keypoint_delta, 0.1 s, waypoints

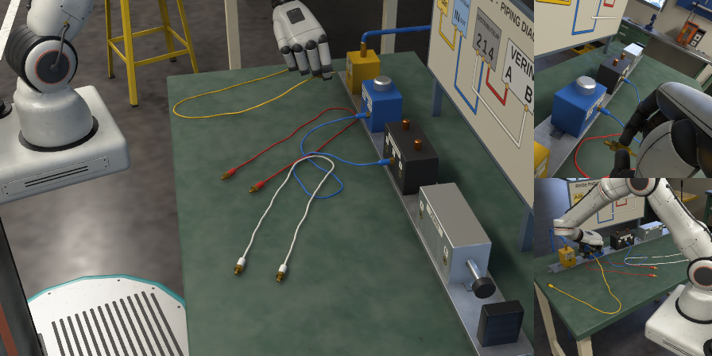R 103 832 1562, 26 96 -8, 21 -14 -97, 0, tips 24 52 154, 27 79 157, 9 64 89, -15 61 80, -31 60 72. Base. Camera 1778, -2 58 81, 100 4 0

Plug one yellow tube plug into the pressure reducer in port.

R505519470497502505500501496t501509496i501491496m500500500r500500500l501500500 B500500500
